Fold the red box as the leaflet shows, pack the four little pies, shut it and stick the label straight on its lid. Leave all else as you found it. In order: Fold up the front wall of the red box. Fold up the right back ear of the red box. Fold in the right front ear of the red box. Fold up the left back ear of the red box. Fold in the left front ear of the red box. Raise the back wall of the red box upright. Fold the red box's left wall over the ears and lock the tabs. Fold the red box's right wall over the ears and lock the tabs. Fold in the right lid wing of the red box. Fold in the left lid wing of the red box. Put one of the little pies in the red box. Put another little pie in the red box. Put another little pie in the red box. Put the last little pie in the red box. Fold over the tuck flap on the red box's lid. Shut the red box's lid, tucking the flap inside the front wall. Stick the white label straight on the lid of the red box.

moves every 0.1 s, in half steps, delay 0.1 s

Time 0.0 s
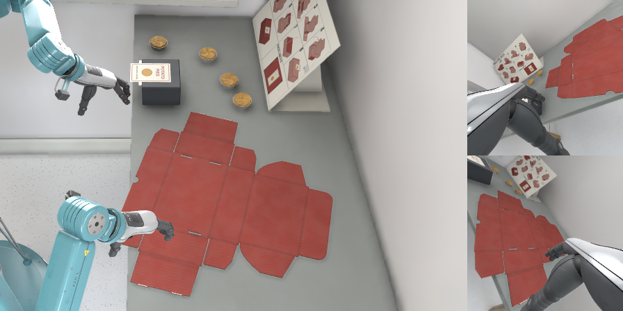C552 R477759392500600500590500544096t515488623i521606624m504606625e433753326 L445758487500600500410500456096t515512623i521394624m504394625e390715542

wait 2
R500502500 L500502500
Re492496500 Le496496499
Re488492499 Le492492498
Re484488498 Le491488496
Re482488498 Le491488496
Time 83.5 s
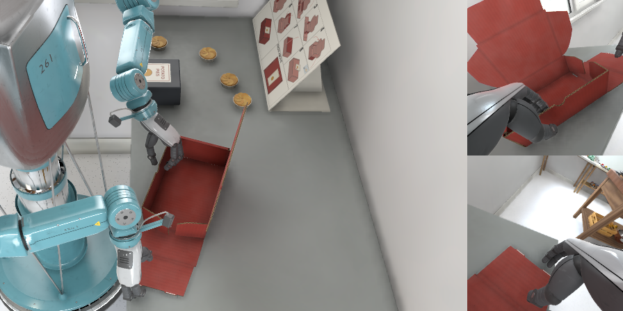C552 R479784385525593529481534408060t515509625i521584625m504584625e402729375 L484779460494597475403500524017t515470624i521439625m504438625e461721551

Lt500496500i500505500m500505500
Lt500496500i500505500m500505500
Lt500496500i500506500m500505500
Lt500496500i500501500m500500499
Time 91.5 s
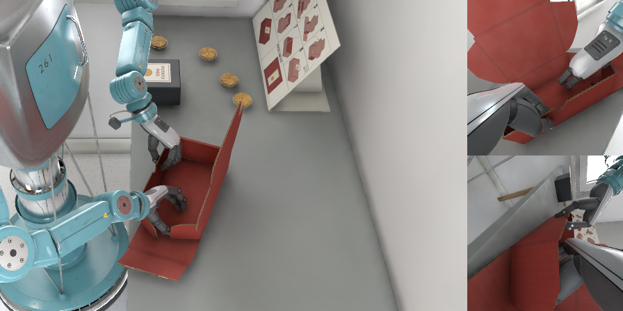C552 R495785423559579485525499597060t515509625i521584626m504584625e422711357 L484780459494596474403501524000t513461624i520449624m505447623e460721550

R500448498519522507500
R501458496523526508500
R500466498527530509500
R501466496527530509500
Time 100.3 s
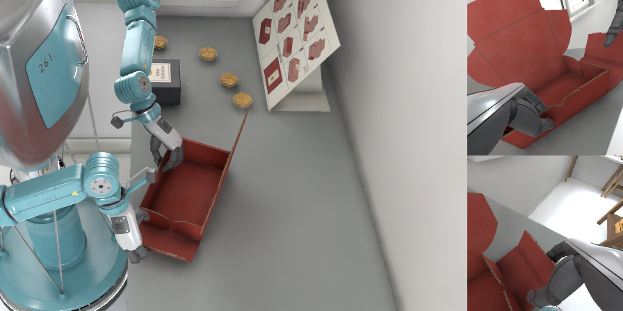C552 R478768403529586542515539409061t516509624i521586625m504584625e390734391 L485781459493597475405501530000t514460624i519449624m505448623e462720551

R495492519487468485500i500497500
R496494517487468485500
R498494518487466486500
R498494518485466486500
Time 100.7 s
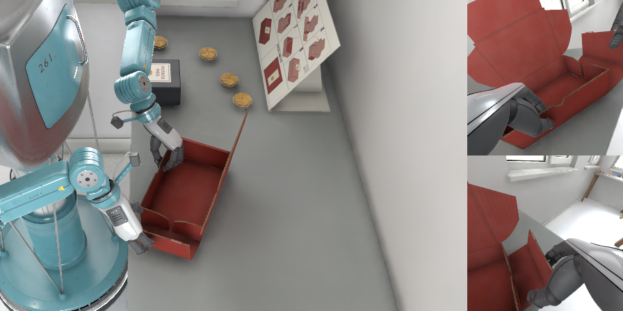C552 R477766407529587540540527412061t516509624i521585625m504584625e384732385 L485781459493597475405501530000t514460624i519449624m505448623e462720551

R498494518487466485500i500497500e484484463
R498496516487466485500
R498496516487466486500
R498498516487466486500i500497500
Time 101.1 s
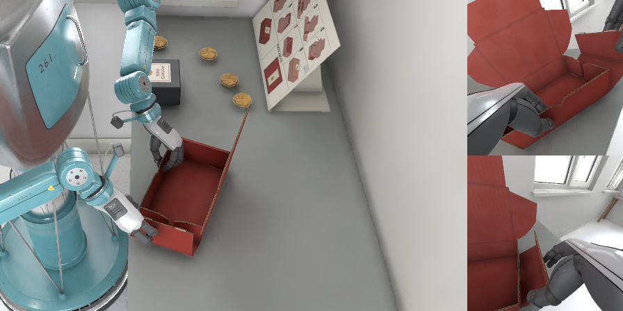C552 R477765410529588538563513423061t516509624i521585625m504584625e381729378 L485781458493597475405501530000t514460624i519449624m505448623e462720551

R499500512486466488500i500496500
R499500512484466488500
R501500511484466488500
R501502511486468488500
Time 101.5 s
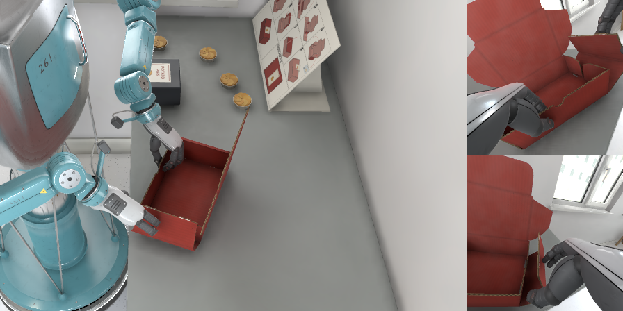C552 R476765413528589535580498440060t516509624i521584625m504584625e380726372 L485781458493597475405501530000t514460624i519449624m505448623e462720551

R503502505494480492500
R501502502499492498500i500498500
hold
Ri500499500
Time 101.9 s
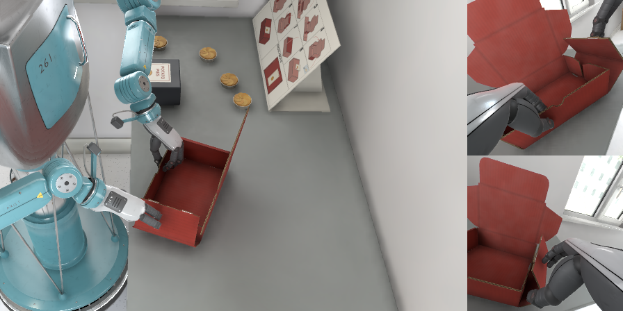C552 R476765414528590534587492451060t516509624i521583625m504584625e380724369 L485781458493597475405501530000t514460624i519449624m505448623e462720551

hold
R502502500497492497500
R503502505491478494500
R502502507486468490500e515478465
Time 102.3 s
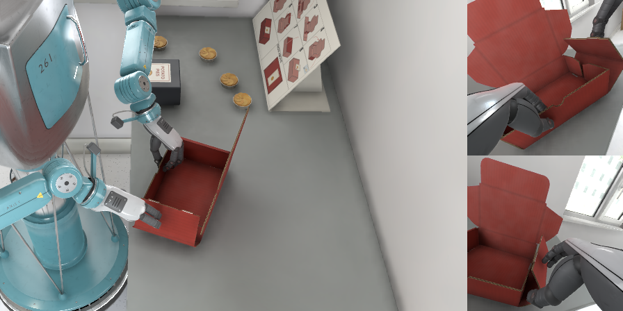C552 R476765415528590534588490454060t516509624i521583625m504584625e380723367 L485781459493597475405501530000t514460624i519449624m505448623e462720551

R502502507484466490500i501500500
R505502505484466490500
R505504505486466490500
R505504505485464492500
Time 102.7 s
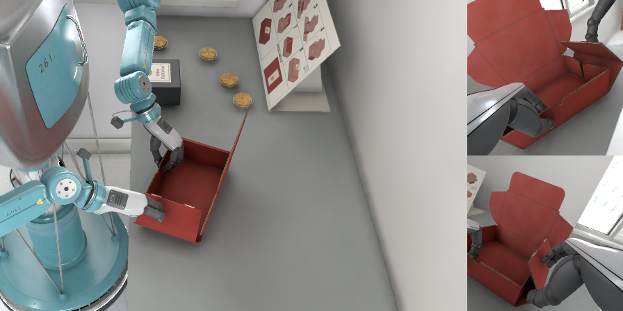C552 R477765416527592530595479478060t516509624i521584625m504584625e384718360 L485781458493597475405501530000t514460624i519449624m505448623e462720551

R505504505483464492500
R505504503483466492500
R505504503483466494500
R508504502483466494500
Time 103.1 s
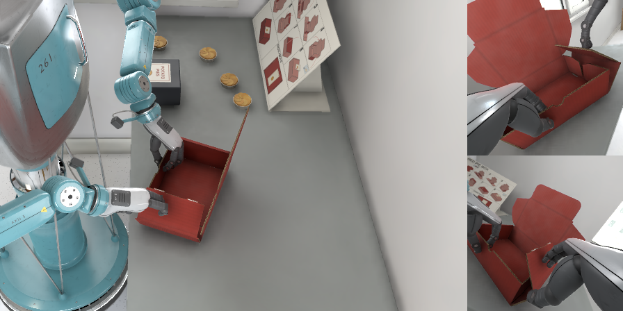C552 R477766417526593525596472505060t516509624i521584625m504584625e389714354 L485781458493597475405501530000t514460624i519449624m505448623e462720551

R508504500483464494500i500499500
R508504502483464496500
R508502502484466496500
R510502500484466496500
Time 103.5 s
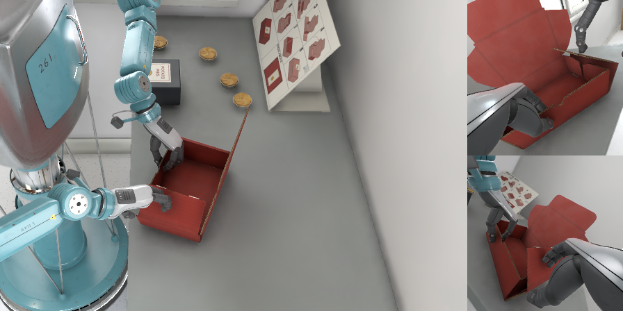C552 R479766417524595519590470533060t516509624i521584625m504584625e397708349 L485781458493597475405501530000t514460624i519449624m505448623e462720551

R510502500484464496500
R512504501486462497500
R512504501486462497500
R515504499486464497500
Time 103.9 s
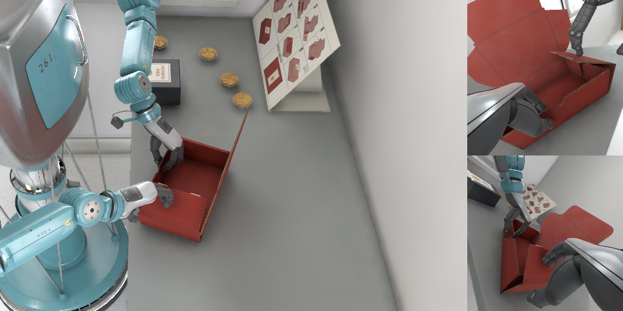C552 R480766417523596516579472555060t516509624i521584625m504584625e404703346 L485781458493597475405501530000t514460624i519449624m505448623e462720551

R516506502486464497500
R518508502488464497500
R519508505488462497500
R521512505488462497500
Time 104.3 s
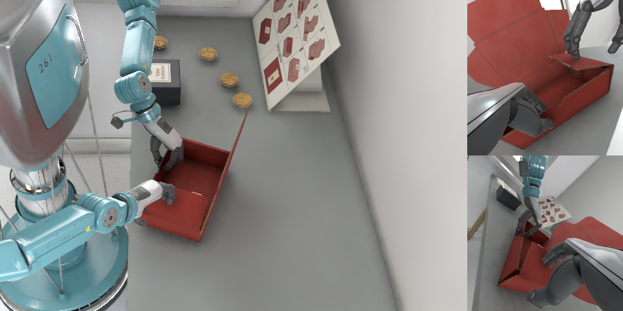C552 R484767418522597513558476578060t516509624i521584625m504584625e422691343 L485781458493597475405501530000t514460624i519449624m505448623e462720551

R522516510489464495500
R524524512486468490500
R525534516483472484500
R522538520481480479500
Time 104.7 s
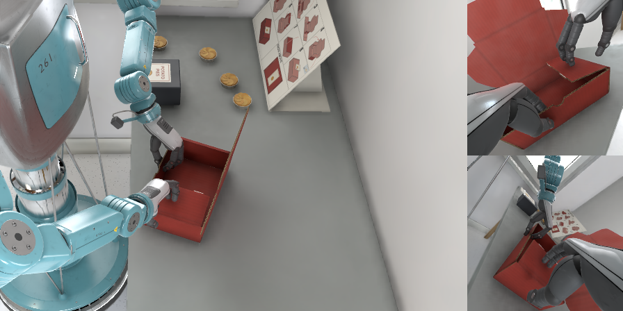C552 R488770419525596511538480590060t516509624i521584625m504584625e435683347 L485781458493597475405501530000t514460624i519449624m505448623e462720550

R516534518475490477500i500501500e477570517
R511532513471500474500e455584516
R509536506472506472500e444590519
R508544500475508469500
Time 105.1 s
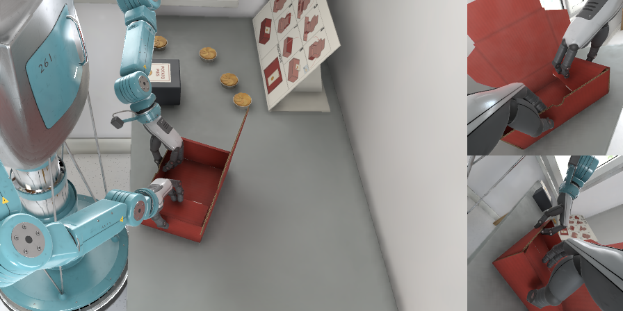C552 R492777423542591495527493596060t515509624i521585625m504584625e430700352 L485781458493597475405501530000t514460624i519449624m505448623e462720551

R505552497480506466500
R503546497484504471500
R499526498
hold
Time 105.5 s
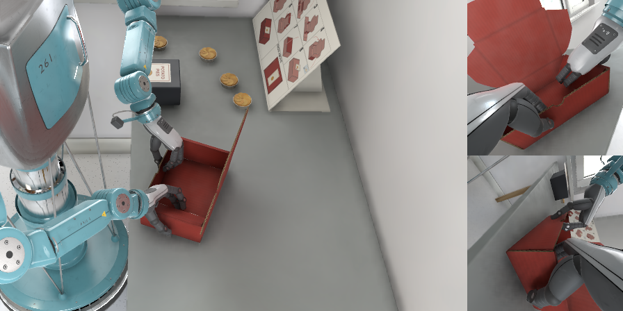C552 R494785422557580483530499596061t515509624i521586625m504584625e421712357 L485781458493597475405501530000t514460624i519449624m505448623e462720551

Ri500497501
Ri499496501
Ri500499500m500497500
R502506499i500502500m500495500
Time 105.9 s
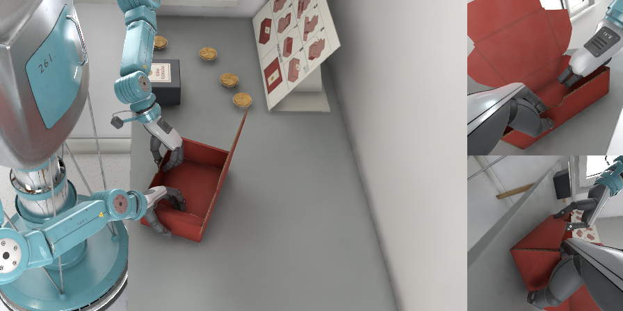C552 R493785422558579482529500596062t515508624i521587626m504584625e420712357 L485781458493597475405501530000t514460624i519449624m505448623e462720551

R501506496m500495500
R501504494t500502501i500500499m500499500
R502504492t501513500i500493500m500496499
R500502492t501511500
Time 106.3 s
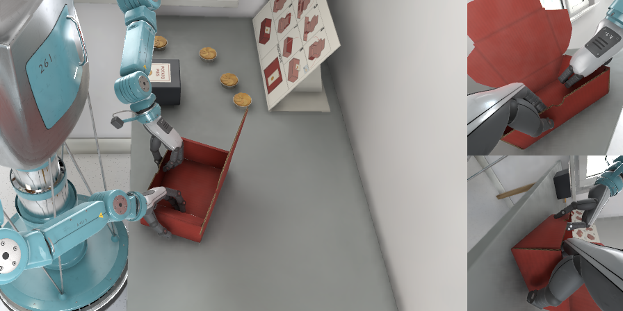C552 R493785421558579482529500596061t515510625i521588625m504582626e420712357 L485781458493597475405501530000t514460624i519449624m505448623e462720551

R500500492t500510499i500491500m500494499
R500500492t500507499i499488499m500493499
R500500490t500509498
R500500490t501509499i500491500m500494500
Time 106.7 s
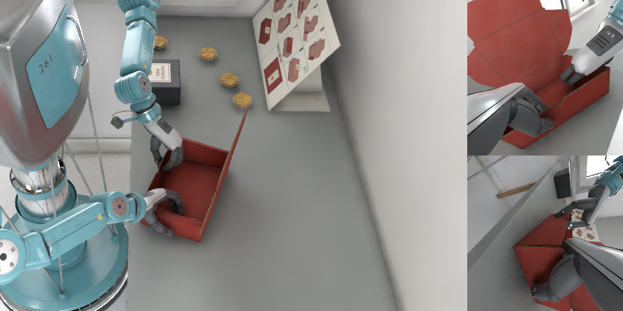C552 R493785420559579482530500596043t515521624i521582625m504576625e419712357 L485781458493597475405501530000t514460624i519449624m505448623e462720551

R502498492t500507499i500492500m500495500
R501498494t500506499i500492499m500494500
Rt500508498i500491498m500494499
Rt500509498i500492498m500494499
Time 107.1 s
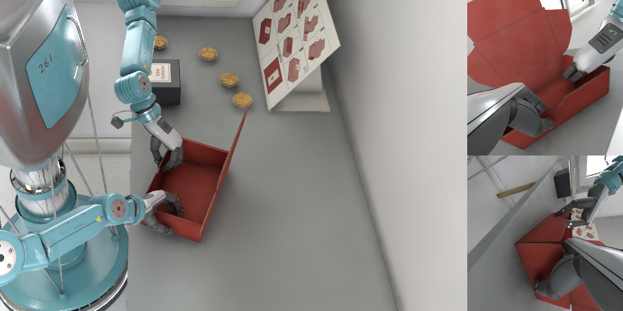C552 R493785419559579482530500595026t516530623i521573625m504569625e419711356 L485781458493597475405501530000t514460624i519449624m505448623e462720551

Rt500509498i500493499m500494499 L500500498500500500500
Rt501511497i500493499
Rt501512497i500492499m501494499
Rt501514496 L500502500
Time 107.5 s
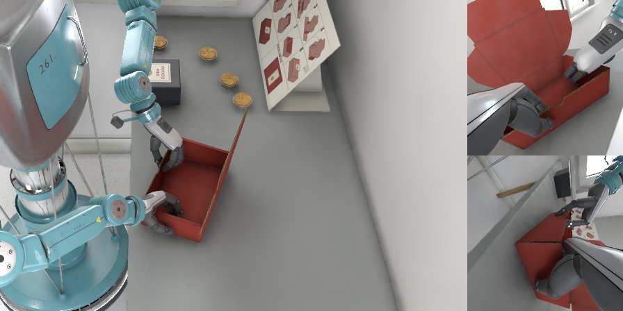C552 R493785418559579482530500595022t516531623i521570624m504567625e419711356 L485781458493597475405501530000t514460624i519448624m505447623e462720551

Ri500492498m500493498
Rt501515496i500491498
hold
R500500498
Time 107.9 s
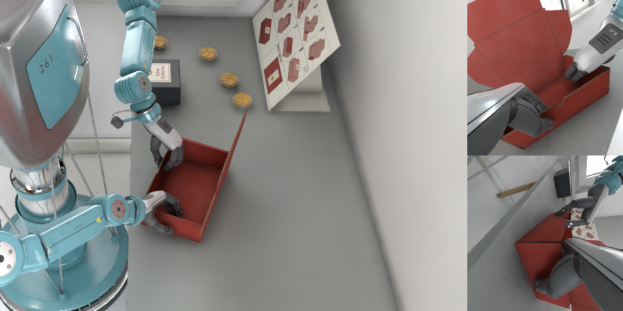C552 R493785419559579482530500595021t516531623i521569625m504566625e419711356 L485781458493597475405501530000t514460624i519448624m505447623e462720551

hold
R500500498
R499500496
R499500494
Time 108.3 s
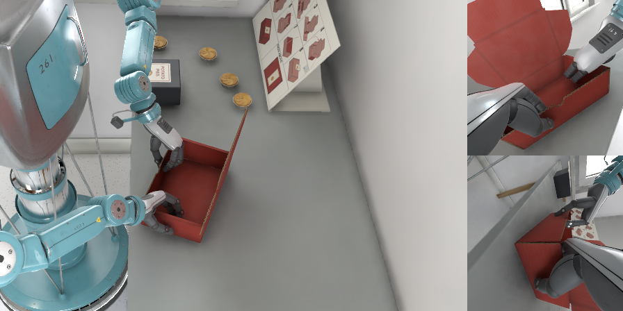C552 R493785418559579482530500595021t516532623i521569625m504566625e419711355 L485781458493596475405501530000t514460624i519448624m505447623e462720551

R499500494
hold
Rt501516494i499489497m501492497
Rt501519493i499487497m501491497
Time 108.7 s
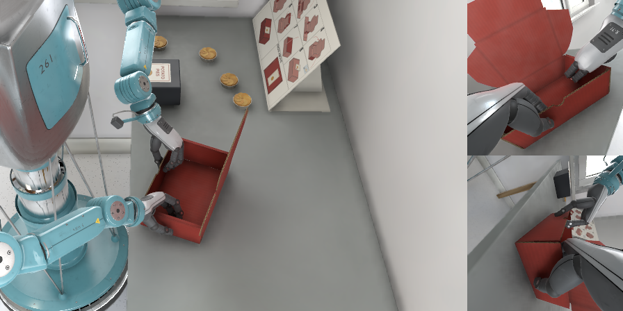C552 R493785418559579482530500595020t516533623i521569625m504566625e418711355 L485781458493596475405501530000t514460624i519448624m505447623e462720550

Rt501521491i499486496m501490496
hold
Rt501521492
Rm500489496
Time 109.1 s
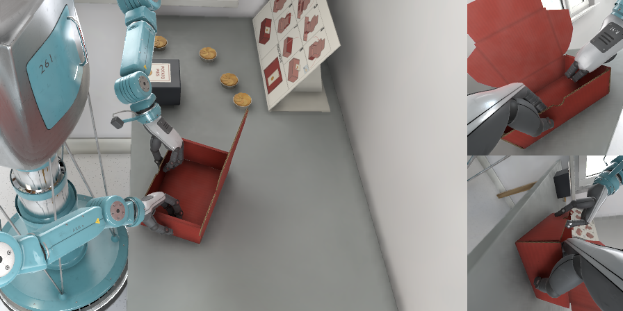C552 R493785418559579482530500595019t516533623i521569625m505566625e418711355 L485780458493596475405501530000t514460624i519448624m505447623e462720550

hold
hold
hold
Lt504476489i500516493m500506497
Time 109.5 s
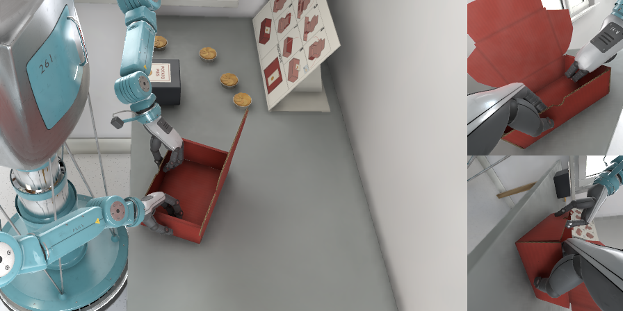C552 R493785418559579482530500596019t516533623i521569625m504566625e418711355 L485781458493596475405501530000t514460624i519448624m505447623e462720550

hold
hold
Rt501518493i500488497m500490496
Rt500513495i500492498m500492497
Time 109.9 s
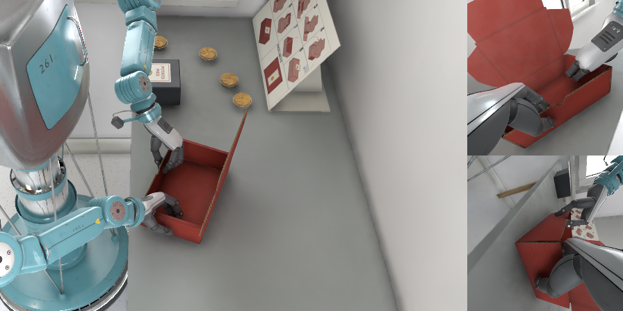C552 R493785417559579482530500595019t516533623i521569625m504566625e418711355 L486781458493597475405501530000t517460624i525449625m505447623e462720551

hold
L500502500
hold
Lt500475489i494517492
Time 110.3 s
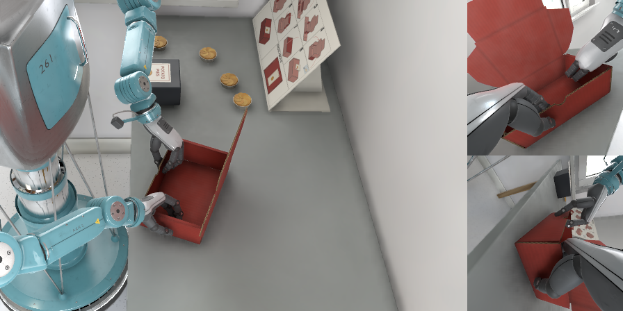C552 R493785417559579482530500595020t516532623i521569625m504565625e418711355 L485781458493597475405501530000t517460624i525449625m505447623e462720550

hold
hold
hold
hold
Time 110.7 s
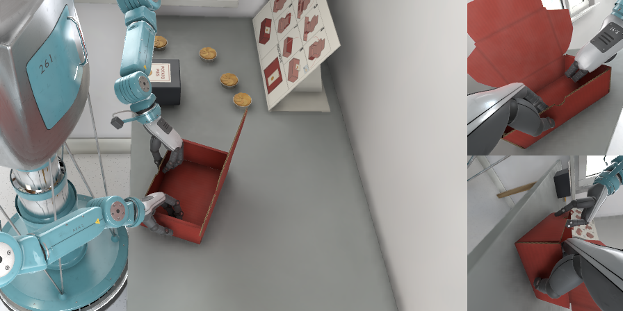C552 R493785417559579482530500595020t516532623i521569625m504565625e418711355 L485781458493596475405501530000t516460624i521448625m505447623e462720550

hold
R500498500
hold
hold
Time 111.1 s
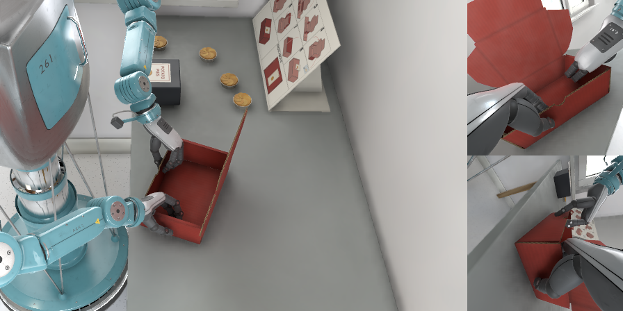C552 R493785417559579482530500595020t516532623i521569625m504565625e418711355 L485781458493596474405501530000t515460624i521448625m505447623e462720550

hold
hold
hold
hold
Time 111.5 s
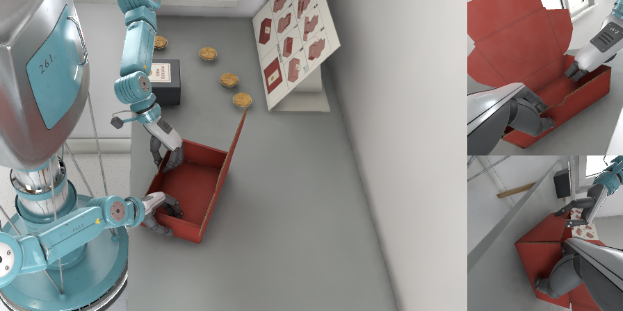C552 R493785417559579482530500595020t516532623i521569625m504565625e418711355 L485780458493596474405501530000t515460624i521448625m505447623e462720550

hold
hold
hold
hold
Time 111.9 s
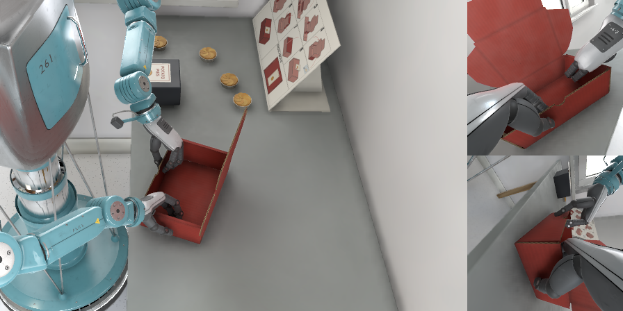C552 R493785417559579482530500595020t516532623i521569625m504565625e418711355 L485780458493596474405501530000t515460624i521448625m505447623e462720550

hold
hold
R498498500505500497500 L501508502
R499498498511500497500 L501512502
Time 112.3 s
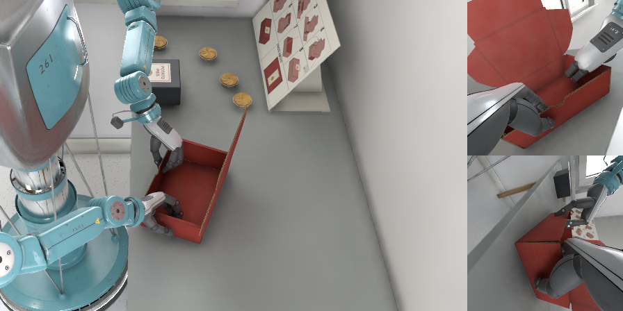C552 R493785417559579482530499595020t516532623i521569625m504565625e418711355 L485781458493596474405501530000t515460624i521448625m505447623e462721550

R499498496513500497500t500516495m501492497
R499498496513500497500t501518494i500490498m501490496
R499498494514502495500t502520493i499488498 Lt501475489m500504498
R498498493514502495500t502521492i499487497m500488495
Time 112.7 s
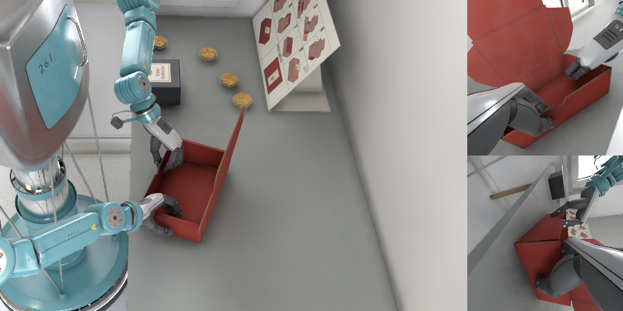C552 R493784417561579490529490595019t515533623i521568625m505566625e413712355 L485781458493596474405501530000t515461624i521449625m505448623e462721550

Rt502522492i499486496m500486495
hold
R501498496500500500500
hold
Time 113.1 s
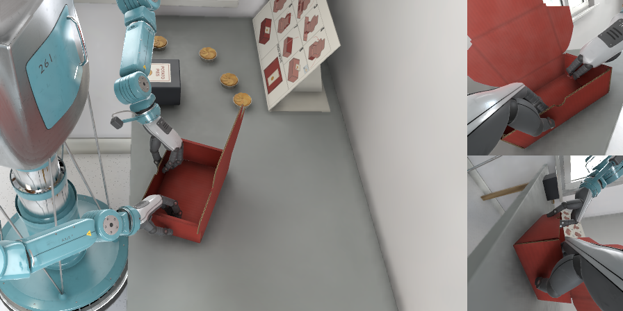C552 R492784417562578493530485594018t515534623i521568625m504567626e411713355 L485781458493596474405501530000t515461624i521449625m505448623e462721550

hold
hold
R500500500500500500500
hold
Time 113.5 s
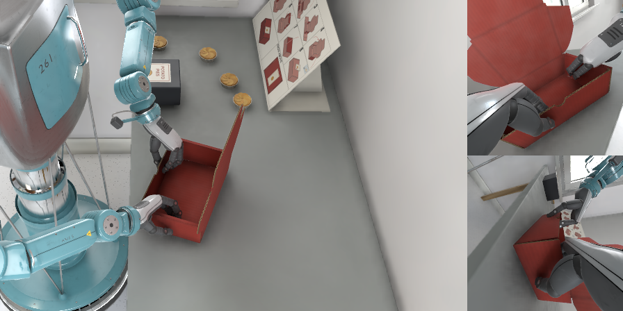C552 R492784417562578493529485594018t515534623i521568625m504567626e412713355 L485781458493596474405501530000t515461624i521449625m505448623e462721550

Rt504521492m500485494
hold
Rt502513496i500492498m500491497
Rt500502500i500499500m501498500
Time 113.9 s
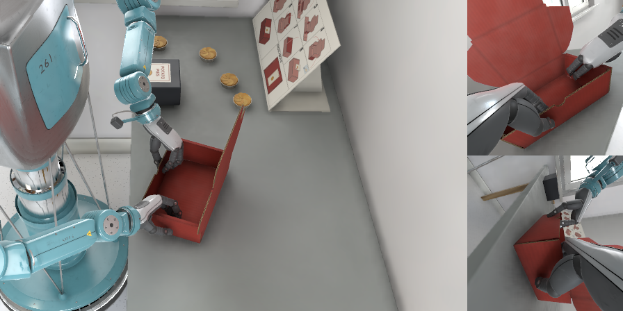C552 R492784417562578493529485594018t515534623i521568625m504567626e412713355 L485781458493596474405501530000t515461624i521449625m505448623e462721550

Rt500499500i500501500m501501500
R500500498t500499500i500502500m500501500
Rt500499499m500502499
Rt500498500i500502500m500502500
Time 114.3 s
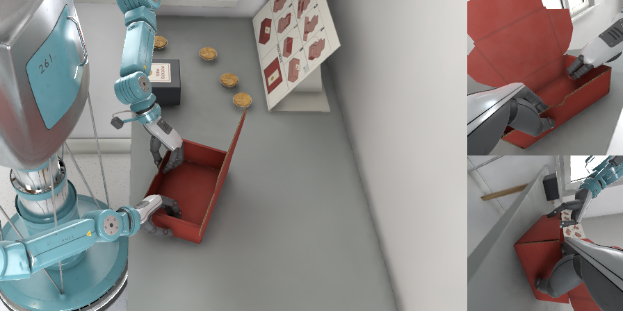C552 R492784417562578493529485594023t514532623i521570626m504569626e412713355 L485781458493596474405501530000t515460624i521449625m505448623e462721550

Rt500493500i500504499m500504499
Rt500492501i500504500
Rt501493501i500503500m500502499 Lt500475489i498518491
Rt501495501
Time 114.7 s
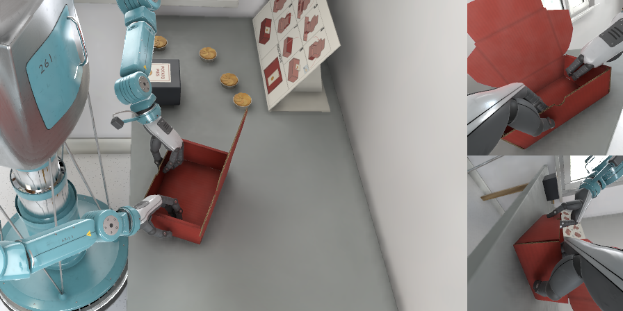C552 R492784417562578493529485594035t514525624i521576625m504574626e411713355 L485781458493596474405501530000t515460624i521449625m505448623e462721550

Rm500500499
Rm500499499
R501502502501500506500
R505504505500498518500i500499500m500498500
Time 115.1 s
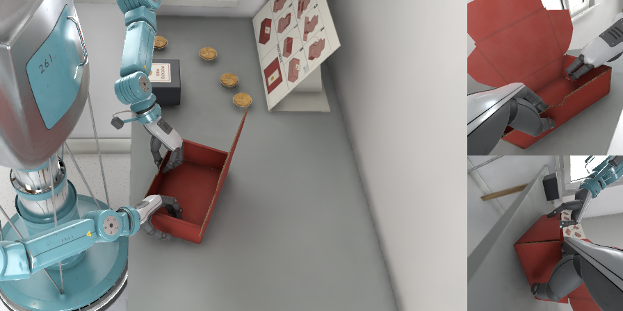C552 R492784417562578493529485594039t515522624i521577625m504574625e413712354 L485781458493596474405501530000t515461624i522449625m505448623e462721550

R509506506497498530500 L501512504
R509508504495498536500i501498500 L501516504
R507510506497498538500m500498500 L501518502
R506512508497498538500 Li497518490m500503499
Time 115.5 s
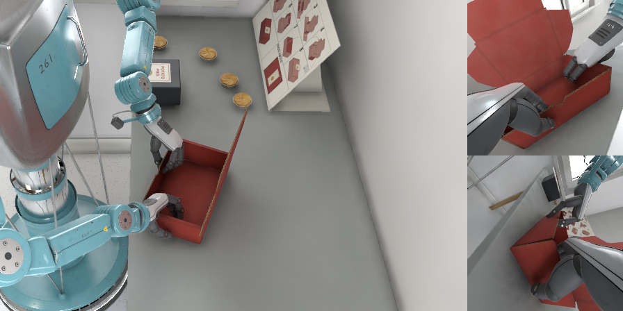C552 R493786418545589493530493595038t515522624i521576625m504573625e431700354 L485781458493596474405501530000t515461624i522449625m505448623e462721550

R507510504496498532500i500498499 L501518504t503474488i498515493m499504498
R504504499495498519500i499499500
hold
R500502500500500502500
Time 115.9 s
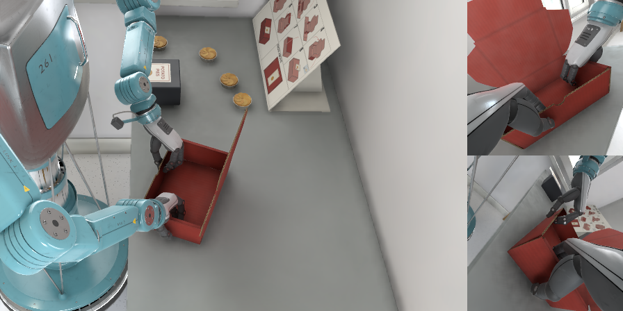C552 R493787419528595491530500595037t515522624i521575625m504572625e444691357 L485781458493596474405501530000t515460624i517448625m504448623e462721550

R500502500m499499500 L503516505
hold
Rm500499501
Rt500504500i500495500m501500500
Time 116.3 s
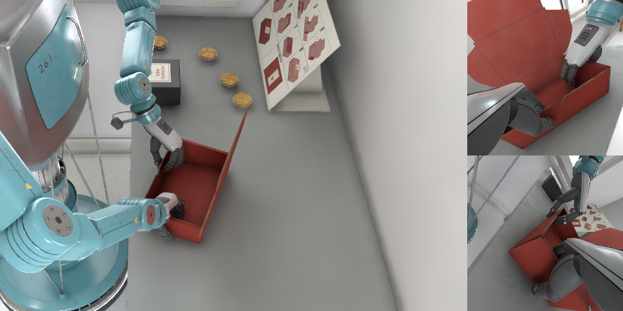C552 R493787419528596491530500595037t515522624i521575625m503572625e444691357 L485781458493596474405501531000t515460624i517448625m504447623e462721550

R502502499
Rt500504500i500499500
R503500497t500504500
R501500496t500502500i500496500m500499500
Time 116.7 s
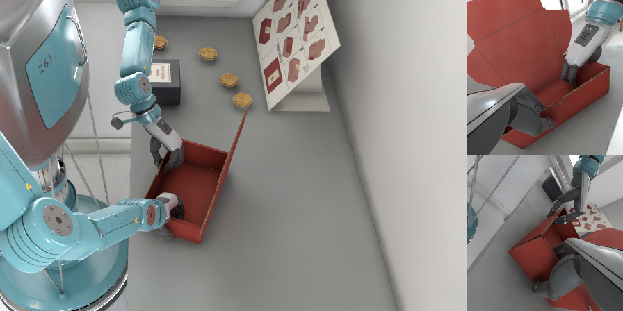C552 R493787419528596491530500595033t515525624i521573626m504572625e444691357 L485781458493596474405501531000t515460624i517448625m504447623e462721550

R501500496502500500500t501511497i500488498m500496499
R501500496502500499500t501520494i500482496m500492498
R501498494502500499500t502524491i500483495m500492498
R499498494504500499500i499484495
